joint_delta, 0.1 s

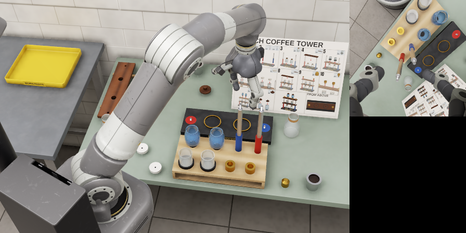R joints 42 32 40 95 -43 74 -78, 608 -122 361, -1 0 -100, 48 88 -1, 70, tips 0 -56 176, 30 124 158, 0 38 178, -30 124 158. Torso joints 832. Base. Camera -382 -606 1451, 54 41 -74, 55 -83 -7

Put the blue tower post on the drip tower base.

R480520494496498476541487t500511500i500501499m500495500r500501499
